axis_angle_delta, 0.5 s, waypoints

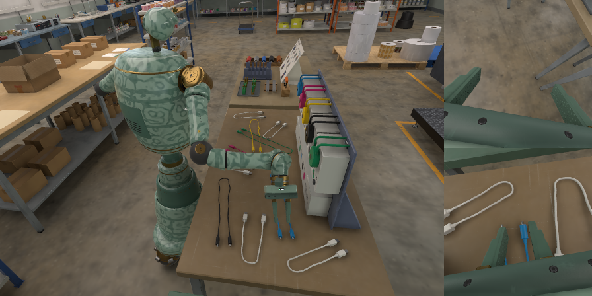R -98 -748 931, -54 -43 -73, -63 78 1, 32. L 364 403 1038, 66 1 -75, 1 -100 0, 110. Base. Camera -657 -984 1674, 60 54 -58, 64 -77 -5

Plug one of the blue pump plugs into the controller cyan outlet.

right position: -0.9 -0.1 -5.2; rotation: 0.29 -0.23 -0.93 3.5
left position: 0.0 0.0 0.0
